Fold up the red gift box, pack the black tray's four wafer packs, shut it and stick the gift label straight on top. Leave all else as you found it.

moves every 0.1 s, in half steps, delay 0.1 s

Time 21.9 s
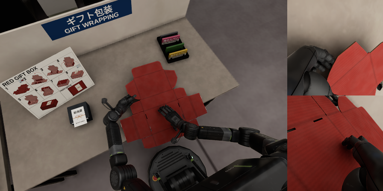C566 R539759319491598517436481575096t515463606i521629607m504630608r487630604l469625583e638717286 L482739353579505561535415461066t515491625i521410626m504409625r488409621l472407608e477699240

R503496497476500487500 L500502500t502472496i500515500m500508499
R503498497476500487500 L500500500t500509499i500499499m500501500r500499500l500499500
R503506497481500488500 L503494497503500503500
R501518497485500488500m500497503 L506484492510504505500i500493500
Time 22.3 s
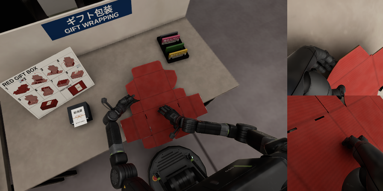C566 R539758318501600498435502576096t515463606i521629607m504633606r487630604l469625583e633715291 L482741353579505561535415462053t516482624i521414625m504414625r488412621l472409609e478699240

R503520497490500491500m501496503 L508470480521508512500i501498500
R503514497m501495504 L512456468532512518500i501501500
Rm502494505 L517450453541516526500i501503500m500501500
Rm502493505 L525450444546516528500i501504500m500502500
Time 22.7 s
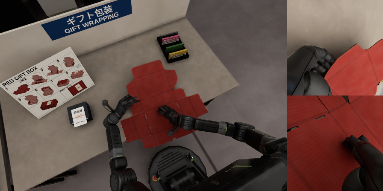C566 R539759318504600495435506576096t515463606i521630607m503634605r487630604l469625583e631715292 L484735349582503558539424449071t515494624i521407625m504410625r488411621l472409609e477702234

L528456437548516532500i501504501
Rm502492506 L531464432548516534500i501505501m500503500
Rm502491506 L533474431547514536500
L535484430547514536500i500506500
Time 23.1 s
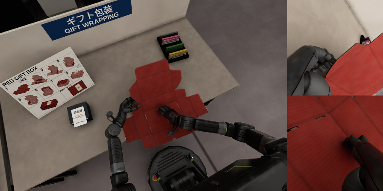C566 R539759318504600496436506576096t515463606i521630607m503633606r487630604l469625583e632715292 L489727336587505549546456423070t515495624i521409625m504410626r488411621l472409609e478708218

Ri501500500m503490507 L536494428547512536500m500503499
L536504428547512536500m500502499
Rm503490507 L533512433546512533500i501505500m500499500
Rm502489507 L529518439542514529500
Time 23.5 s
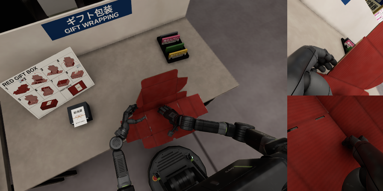C566 R539759318503600496436505576096t515463606i522630607m504632607r487630604l469625583e632715292 L497726318589514544545502411067t515495624i521411625m504413625r488411621l472409609e491717202

L524520453534512524500
Ri499500500 L516516469524508519500
L509508488i501504501
L501500508497500497500
